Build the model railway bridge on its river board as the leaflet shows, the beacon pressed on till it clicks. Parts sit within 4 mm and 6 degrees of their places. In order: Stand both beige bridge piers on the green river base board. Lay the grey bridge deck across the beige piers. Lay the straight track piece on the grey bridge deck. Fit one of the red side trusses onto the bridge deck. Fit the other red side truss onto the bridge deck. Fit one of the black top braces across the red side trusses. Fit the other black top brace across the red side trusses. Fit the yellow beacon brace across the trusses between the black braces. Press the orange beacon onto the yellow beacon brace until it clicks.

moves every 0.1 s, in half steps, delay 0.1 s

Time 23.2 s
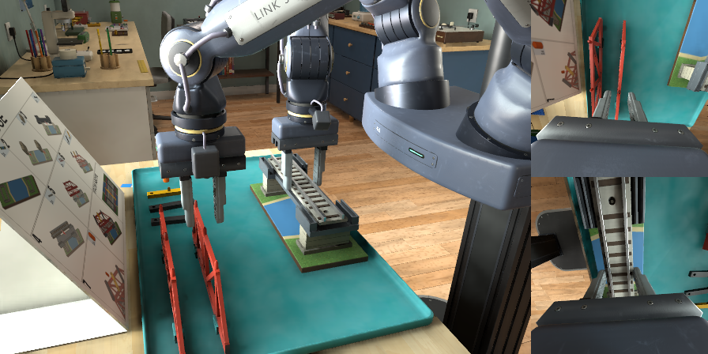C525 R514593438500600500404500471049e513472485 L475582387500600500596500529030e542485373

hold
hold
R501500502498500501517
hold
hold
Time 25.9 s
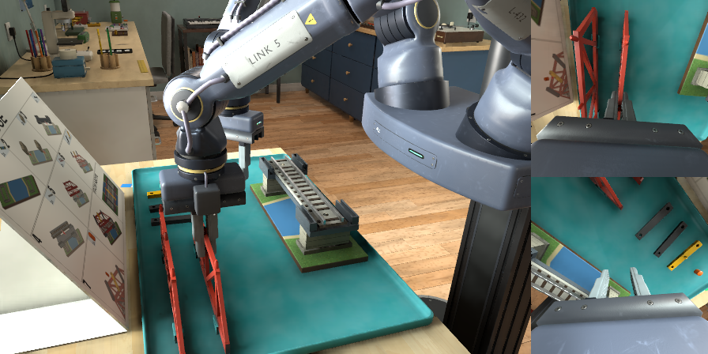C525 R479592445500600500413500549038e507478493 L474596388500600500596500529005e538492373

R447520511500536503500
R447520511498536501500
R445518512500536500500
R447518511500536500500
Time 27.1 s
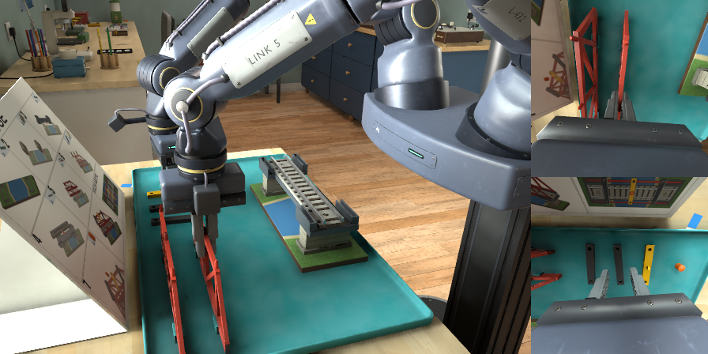C525 R449603450500600501461499592038e498497489 L474596388500600500596500529005e538492373

R503498500
hold
L501496502
L501484502
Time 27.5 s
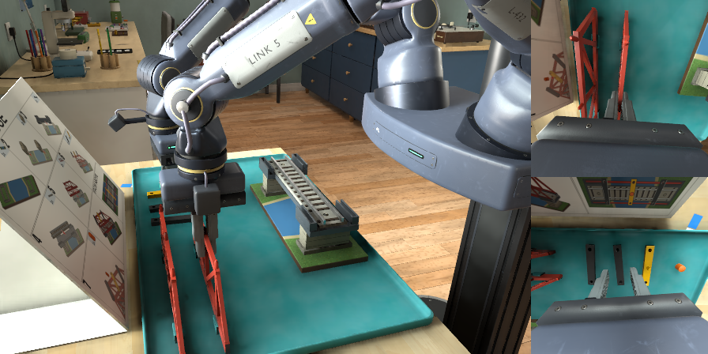C525 R449603450500600500462500592038e498496490 L474596388500600500596500529005e538492373

L503468500
L504448502
L506430508
L523426528
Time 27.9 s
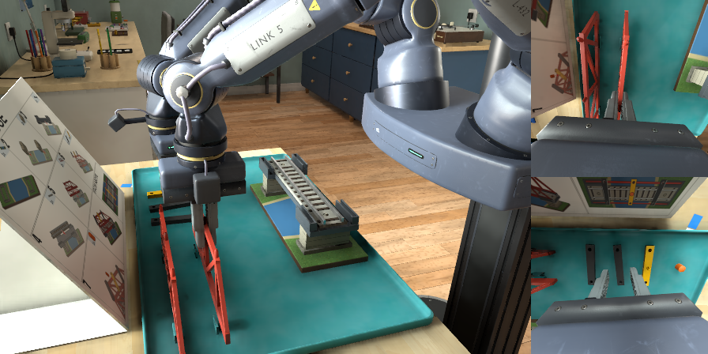C525 R449603450500600500461500592038e498496490 L475590387500600500596500529005e539489373

L544432546
L561448564
L570464574
L571480579
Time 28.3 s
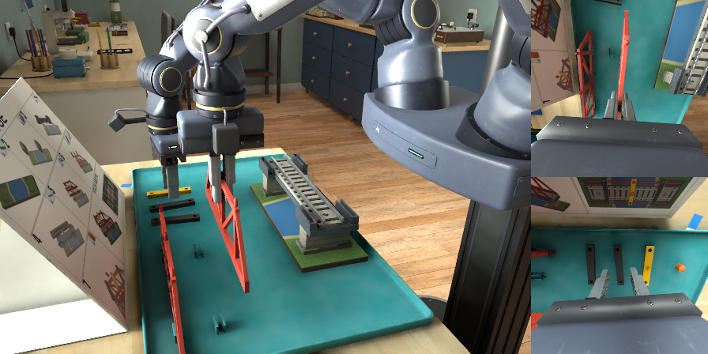C525 R449603450500600500461500592038e498496490 L482576396500600500596500529005e546476375

L572486580e520466520
L574488579
L573488577
L573488577
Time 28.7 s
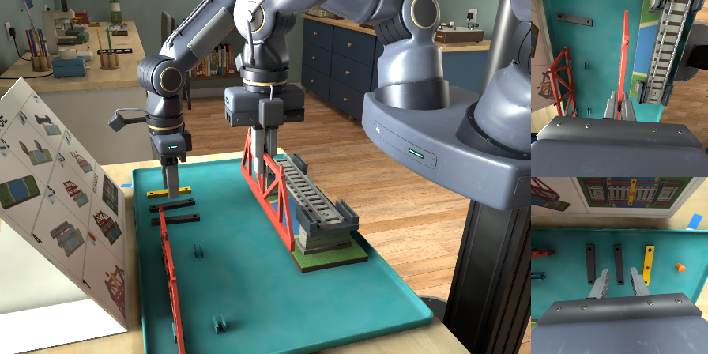C525 R449603450500600500461500592038e498496490 L497573413500600500596500529005e552467380

L573488577
L570490577
L570494577
L560500565
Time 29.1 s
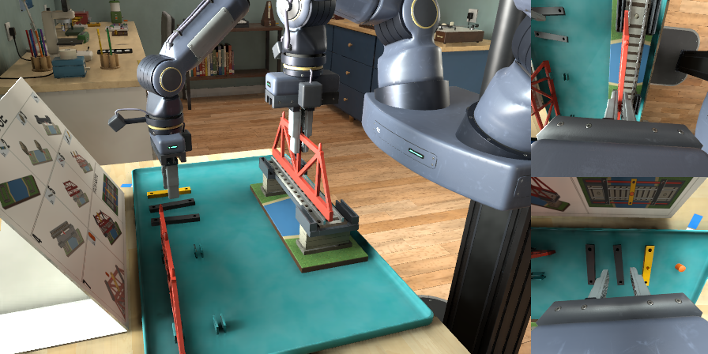C525 R449603450500600500461500592038e498497490 L513571430500600500596500529005e555461388

L549506553
L531516531
L514520514
L505514503
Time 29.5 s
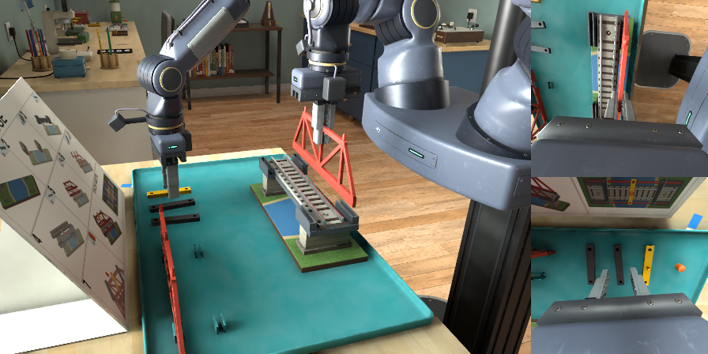C525 R449603450500600500461500592038e498497490 L522572441500600500596500529005e554459395

hold
hold
L501500502
hold
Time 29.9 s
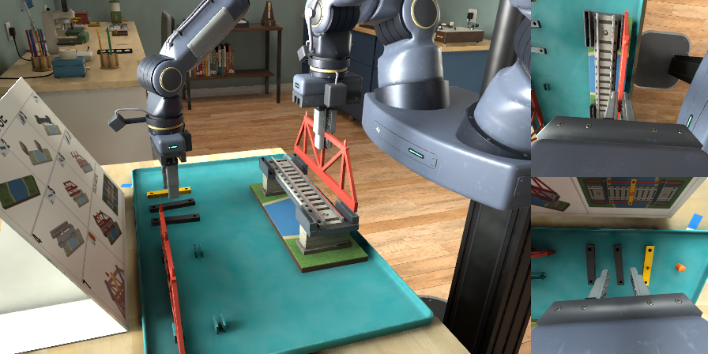C525 R449603450500600500461500592038e498497490 L523574441500600500596500529005e553459396

hold
L502500499
L500504497
L502508499498500501500
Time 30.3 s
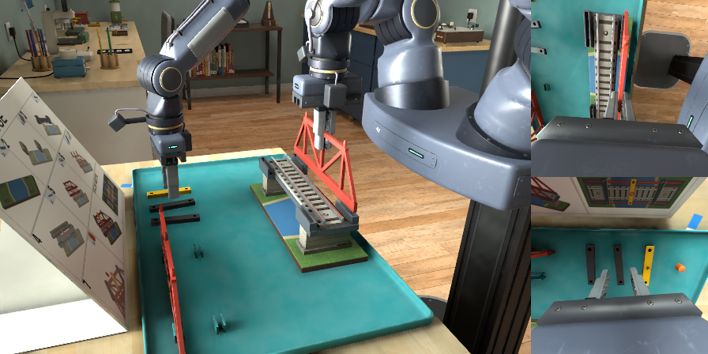C525 R449603450500600500461500592038e498497490 L523575441500600500596500529005e553460396

L500510500
L503512500
L503512500
L503512500
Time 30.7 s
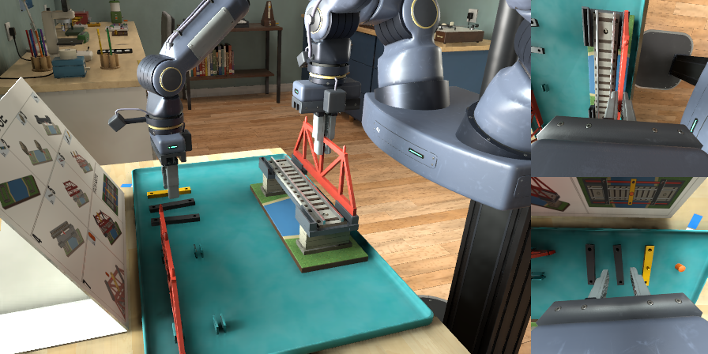C525 R449603450500600500461500592038e498497490 L523578441500600500596500529005e552460397

L501510502
L503506500
hold
hold
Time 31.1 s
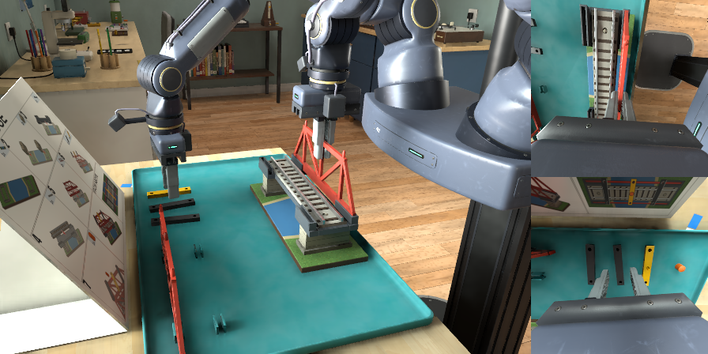C525 R449603450500600500461500592038e498497490 L523579441499600500596501529005e550461398

L502500499500500500517
hold
hold
hold
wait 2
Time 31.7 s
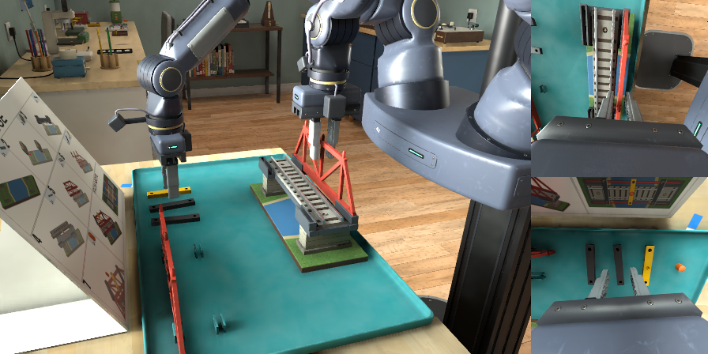C525 R449603450500600500461500592038e498497490 L523579441499600500596500529022e550461398

hold
hold
L501482502
L501462502
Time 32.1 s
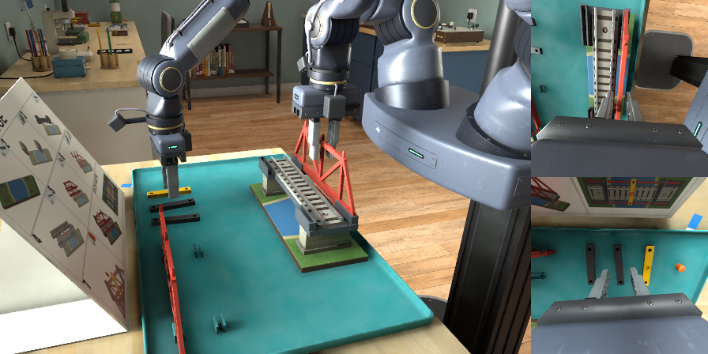C525 R449603450500600500461500592038e498497490 L523579441499600500596501529022e550461398

L502434499
L496412493500500500508
L478410477
L458426459
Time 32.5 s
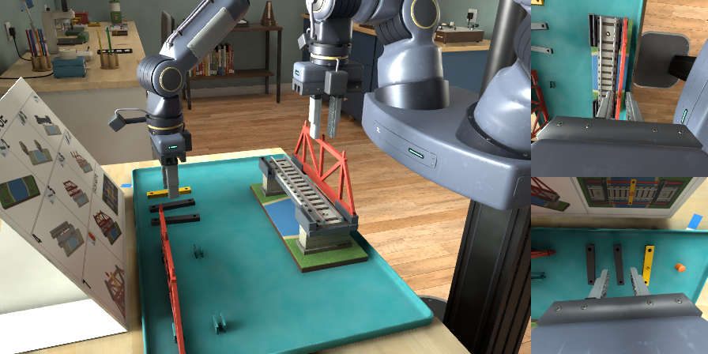C525 R449603450500600500461500592038e498497490 L522567440499600500596501529022e559456394

L438462442
L428498433
L424526428
L424536428
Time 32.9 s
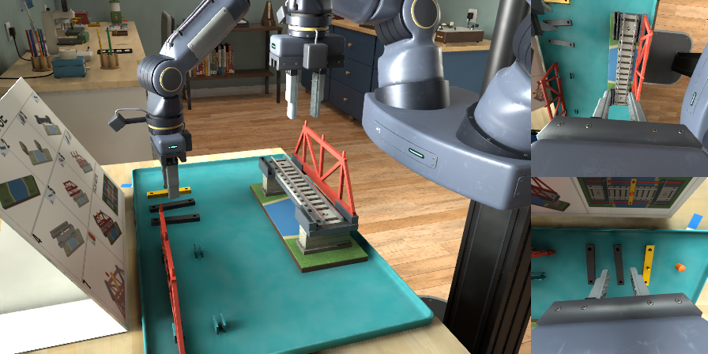C525 R449603450500600500461500592038e498497490 L510558429500600500596500529030e561457387

L428538430e456546472
L428538430
L425538430
L427538431
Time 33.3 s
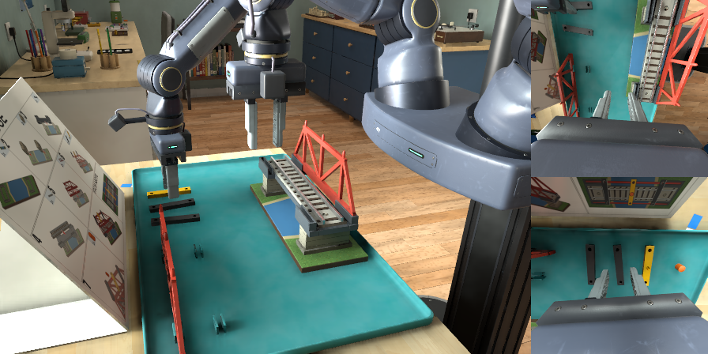C525 R449603450500600500461500592038e498496490 L494566414500600500596500529030e553466381

L427536431
L425538430
L427536431
L430534436
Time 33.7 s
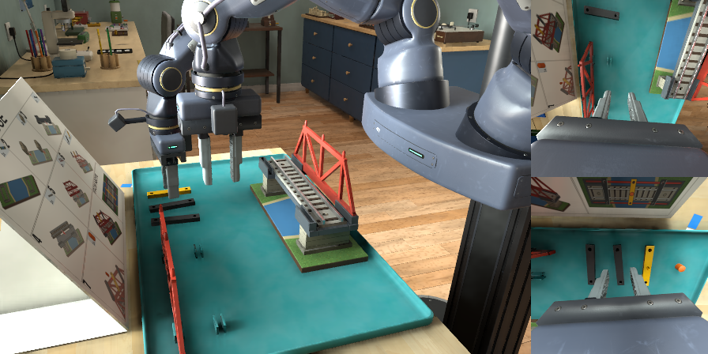C525 R449603450500600500461500592038e498496490 L478574399500600501596500529030e544478377

L440530444498500501500
L450526453
L465518467
L478510480
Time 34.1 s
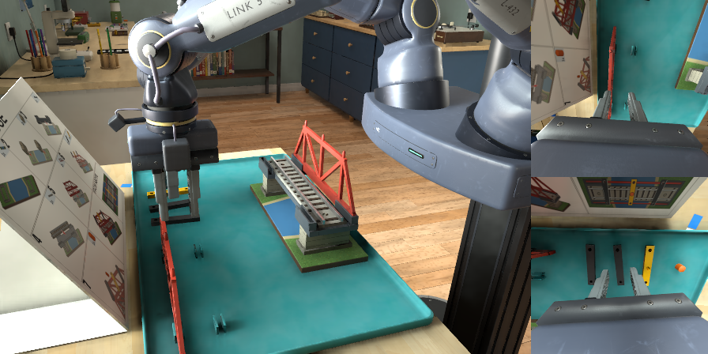C525 R449603450500600500461500592038e498496490 L464581386500600500596500528030e536491376

L491502492
L499500498500500500500
hold
hold
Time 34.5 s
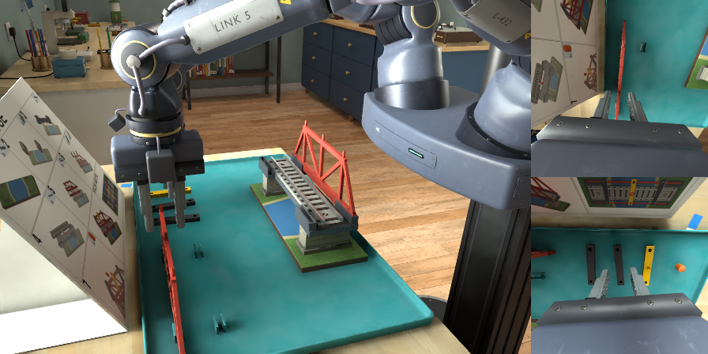C525 R449603450500600500461500592038e498496490 L461582383500600500596500529030e534495377

L503508503
L503522503
L503540500
L502550499
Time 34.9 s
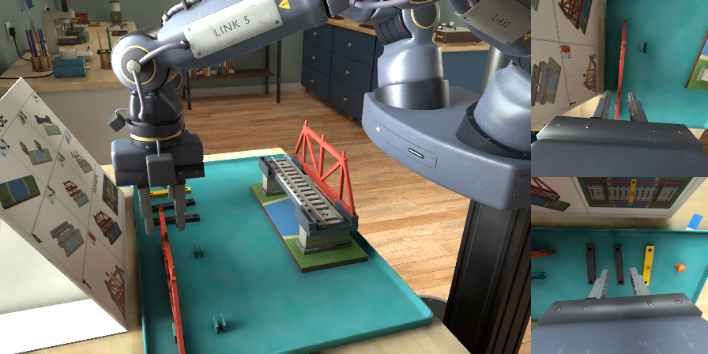C525 R449603450500600500461500592038e498496490 L461585384500600500596500529030e534496377

L503544500
L501534502498500501470
L501522502
L503512503500500500500
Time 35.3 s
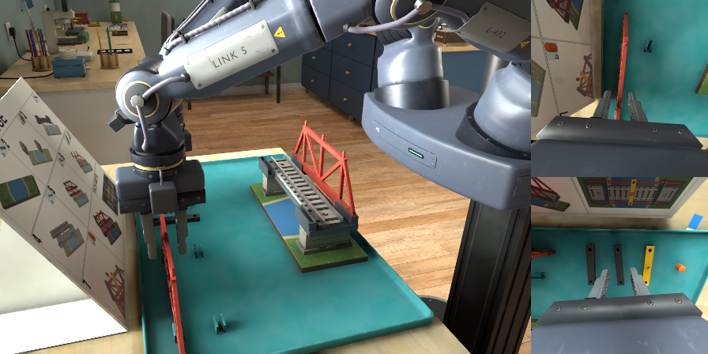C525 R449603450500600500461500592038e498496490 L461594383500600500596500529030e532501377

hold
L501498502
hold
hold
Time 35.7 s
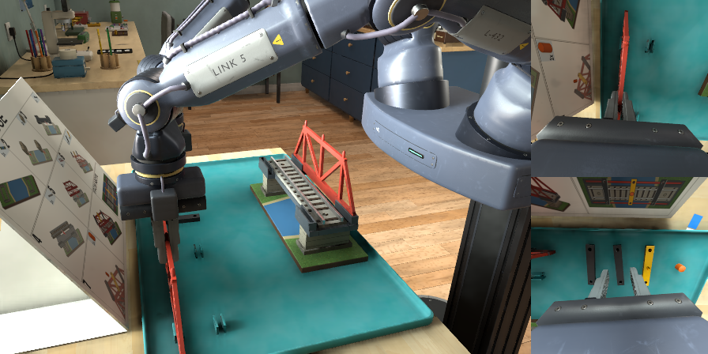C525 R449603450500600500461500592038e498496490 L461596383500600500596500529005e531502377

hold
hold
L503484500
L504466502
L508444509
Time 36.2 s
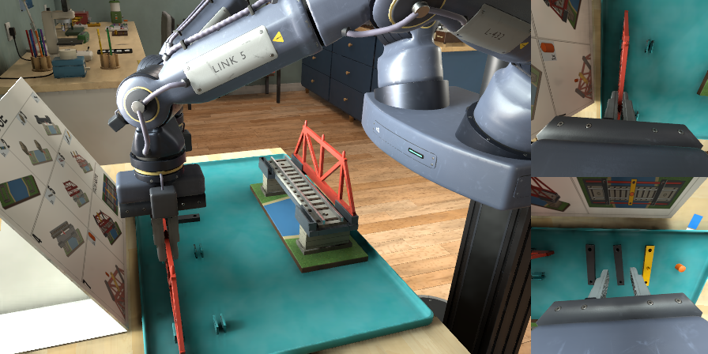C525 R449603450500600500461500592038e498496490 L461594383500600500596500529005e532501377

L517432520
L537436542e526444499
L557448565e530438501
L567462577
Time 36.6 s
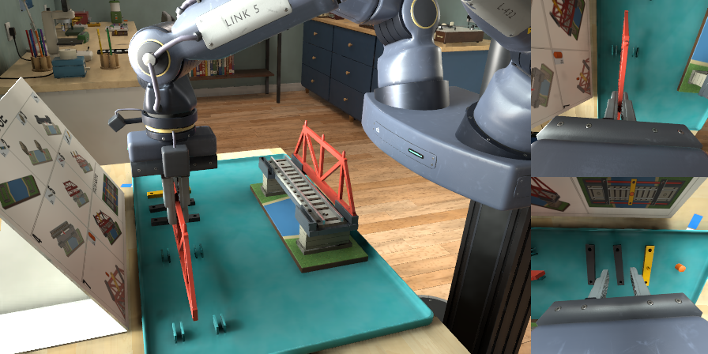C525 R449603450500600500461500592038e498496490 L467582390500600500596500529005e536491377

L569472583
L572478586
L572478586
L572478583
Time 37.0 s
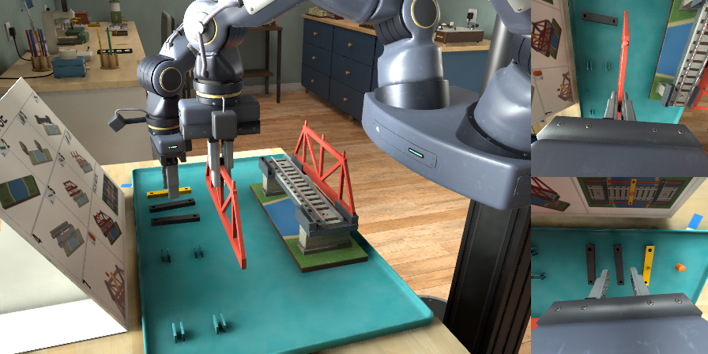C525 R449603450500600500461500592038e498496490 L481576407500600500596500529005e542477380

L572478583
L571480582
L569484583
L560492572
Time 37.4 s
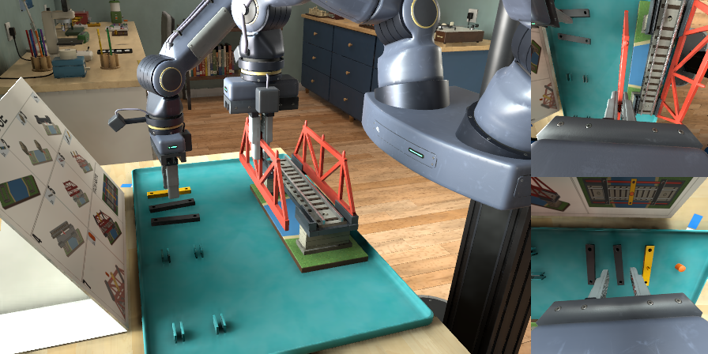C525 R449603450500600500461500592038e498496490 L496572425500600500596500529005e547468387

L552500559
L534510537
L517518517
L505514506
